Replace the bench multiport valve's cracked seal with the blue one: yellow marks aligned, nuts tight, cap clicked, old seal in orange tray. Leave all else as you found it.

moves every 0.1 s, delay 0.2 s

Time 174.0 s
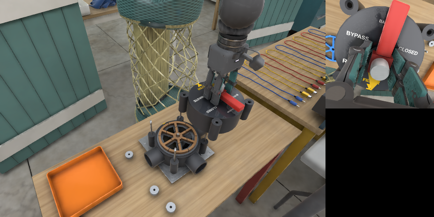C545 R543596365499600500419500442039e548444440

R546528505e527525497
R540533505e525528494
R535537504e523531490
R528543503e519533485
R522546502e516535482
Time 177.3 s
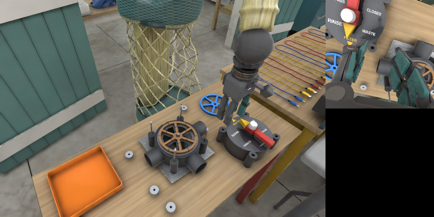C545 R553618366501600500419501442052e554458430

R448510495e465502477
R449514495500501501500e464505476
R453518496
R458520497
R471520497
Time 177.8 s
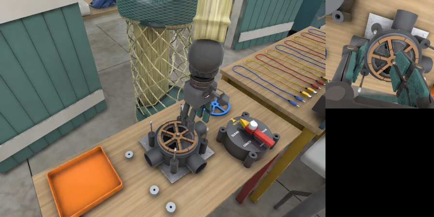C545 R527623364501600500419501442052e535457417

R485518499
R495510500
hold
hold
hold
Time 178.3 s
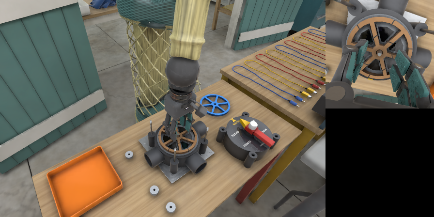C545 R514632362501600500418501442052e523463408

hold
R501507500
R501513501500500501500
R500514500
R501510500
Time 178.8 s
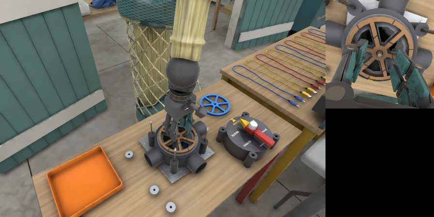C545 R514634363500600500418500442052e523464407

R500508501
R500507501
hold
R501501500
hold
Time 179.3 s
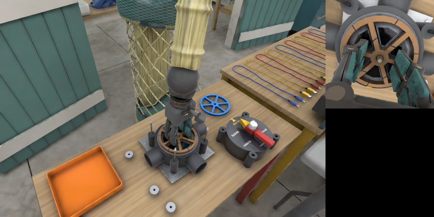C545 R514639363500600500418500442052e523469404

hold
R500499501500500500479
hold
hold
hold
R500498500
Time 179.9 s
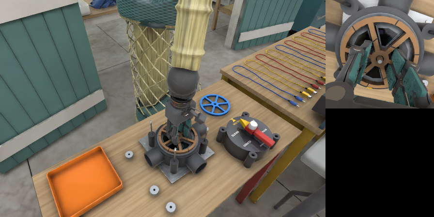C545 R514639363500600500418500442039e523469404

R500490500500500500493
R500480501500500500504
R499468501
R496461499
R488457495e501472522
R478459491e495476519
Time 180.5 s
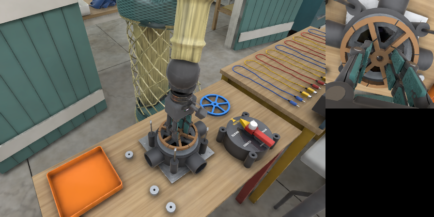C545 R514632362500600500418500442037e524463408

R466469486e484484508
R456483482e475495497
R451497480e470504487
R451506479e468511483
R453511480e468515480
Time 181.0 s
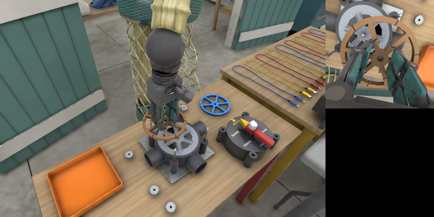C545 R499614357500600500418500442037e517452415

R454515481e468519480
R454518481e467521479
R455521481e467524480
R456523482e468526480
R457525483
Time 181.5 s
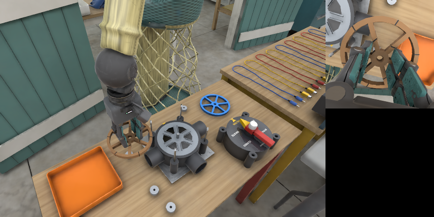C545 R474621345500600501418501442037e499461404

R458526483
R458527483
R460528484
R464528485
R474523489
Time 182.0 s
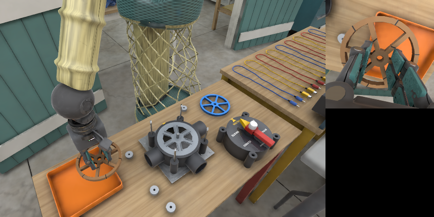C545 R450635335500600501418500442037e481476394

R485516494
R495506499
hold
hold
hold
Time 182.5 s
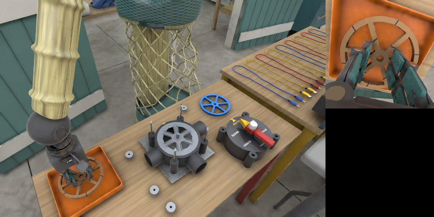C545 R437647329500600500418501442037e471487390

R508500508
R509508509
R508512508
R506513506
R504512504
